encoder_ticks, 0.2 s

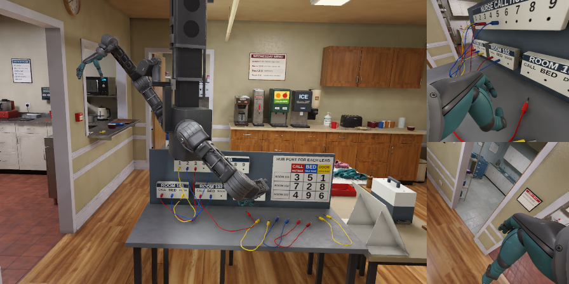R joints 152 44 -101 81 -74 99 -143, 470 -253 809, 0 0 -100, 100 0 0, 96, tips 15 -12 123, 21 106 124, 4 106 125, -13 107 122. L joints -33 52 -114 103 -99 -53 117, -337 102 106, -35 -35 -87, -69 72 -1, 15, tips 17 -26 107, 17 -68 108, 7 -44 74, -10 -40 66. Torso joints 483. Base. Camera 468 1631 812, -35 -92 -19, -93 35 3
3773,2546,895,2969,1212,3169,417,96,15,-12,123,21,106,124,4,106,125,-13,107,122,1670,2642,756,3216,920,1450,3384,15,17,-26,107,17,-68,108,7,-44,74,-10,-40,66,483,0,0,2048

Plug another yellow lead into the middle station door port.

3773,2546,895,2970,1212,3169,418,96,15,-12,123,21,106,124,4,106,125,-13,107,122,1692,2625,747,3122,886,1461,3464,15,17,-26,107,17,-68,108,7,-44,73,-10,-41,65,483,0,0,2048
